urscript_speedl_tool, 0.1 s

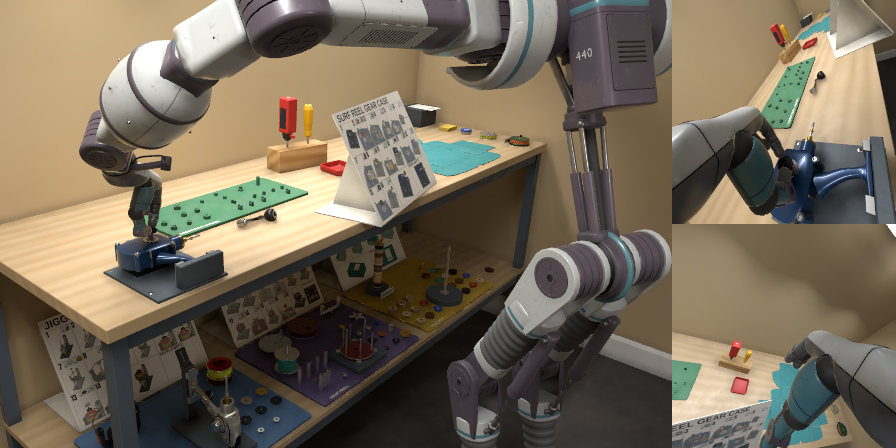R 165 18 1770, 0 100 0, -44 0 90, 119, tips 21 -14 152, 30 130 154, 6 130 155. L -369 501 1195, -1 100 2, 0 2 -100, 10, tips 24 -35 134, 26 -76 136, 8 -56 78. Base. Camera 584, 1 37 93, 100 -3 0

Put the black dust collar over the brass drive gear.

speedl(in_tool([0.000, 0.000, 0.000, 0.00, 0.00, 0.00]), a=5) # right
rq_move(0) # right
set_thumb([0.000, 0.000, 0.000]) # right
set_index([0.000, 0.000, 0.000]) # right
set_middle([0.000, 0.000, 0.000]) # right
speedl(in_tool([-0.002, 0.001, 0.013, 0.00, 0.00, 0.00]), a=5) # left
rq_move(255) # left
set_thumb([0.000, 0.000, 0.000]) # left
set_index([0.000, 0.000, 0.000]) # left
set_middle([0.000, 0.000, 0.000]) # left
set_base([0.000, 0.000, 0.00])
